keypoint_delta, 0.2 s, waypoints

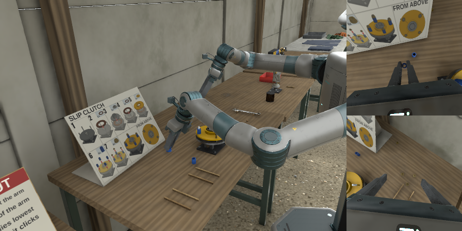R 127 457 1346, -48 88 6, 13 0 99, 122. L -49 562 995, -38 88 28, 59 0 81, 17. Base. Camera 628, -2 39 92, 100 5 0

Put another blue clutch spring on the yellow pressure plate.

R500500500 L543462493493500488512500516 B500500500
